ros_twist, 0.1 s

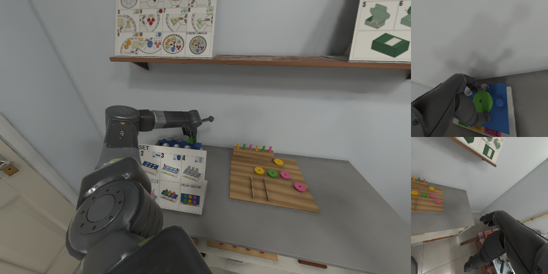R 351 -233 587, 0 0 -100, 100 0 0, 96, tips 15 -12 123, 21 106 124, 4 106 125, -13 107 122, -28 104 102. L 425 653 154, 0 0 -100, -32 -95 0, 48, tips 15 -14 125, 24 -77 125, 6 -78 126, -10 -43 56, -22 -42 51. Base. Head 50 35. Camera 47 69 664, 52 63 -58, 77 -64 0

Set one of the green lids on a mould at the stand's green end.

right_twist: {linear: {x: 0.000, y: 0.000, z: 0.000}, angular: {x: 0.00, y: 0.00, z: 0.00}}
right_gripper: {position: 0.096}
right_thumb: {thumb_x: 0.000, thumb_y: 0.000, thumb_z: 0.000}
right_index: {index_x: 0.000, index_y: 0.000, index_z: 0.000}
right_middle: {middle_x: 0.000, middle_y: 0.000, middle_z: 0.000}
right_ring: {ring_x: 0.000, ring_y: 0.000, ring_z: 0.000}
right_little: {little_x: 0.000, little_y: 0.000, little_z: 0.000}
left_twist: {linear: {x: -0.109, y: 0.210, z: 0.026}, angular: {x: 0.02, y: 0.00, z: 0.08}}
left_gripper: {position: 0.033}
left_thumb: {thumb_x: 0.000, thumb_y: 0.000, thumb_z: 0.000}
left_index: {index_x: 0.000, index_y: 0.000, index_z: 0.000}
left_middle: {middle_x: 0.000, middle_y: 0.000, middle_z: 0.000}
left_ring: {ring_x: 0.000, ring_y: 0.000, ring_z: 0.000}
left_little: {little_x: 0.000, little_y: 0.000, little_z: 0.000}
cmd_vel: {linear: {x: 0.000, y: 0.000}, angular: {z: 0.00}}
head: {pan: 0.00, tilt: 0.00}
